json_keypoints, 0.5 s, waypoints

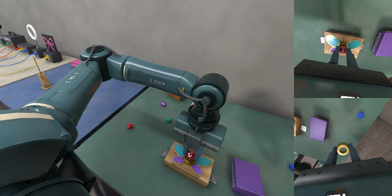R 443 -137 122, 0 0 -100, 74 -67 0, 36. L 364 112 64, 0 0 -100, 9 -100 0, 22. Base. Camera 97 56 427, 63 52 -58, 64 -77 0
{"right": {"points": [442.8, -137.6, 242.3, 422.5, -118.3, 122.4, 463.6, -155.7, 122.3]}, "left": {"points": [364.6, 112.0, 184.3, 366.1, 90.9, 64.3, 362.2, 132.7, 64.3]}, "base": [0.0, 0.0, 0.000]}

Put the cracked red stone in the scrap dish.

{"right": {"points": [442.7, -137.6, 242.5, 426.1, -121.7, 122.5, 459.9, -152.4, 122.4]}, "left": {"points": [504.8, 143.8, 206.4, 510.0, 133.7, 86.5, 507.8, 153.6, 86.4]}, "base": [-0.2, -0.1, 0.000]}
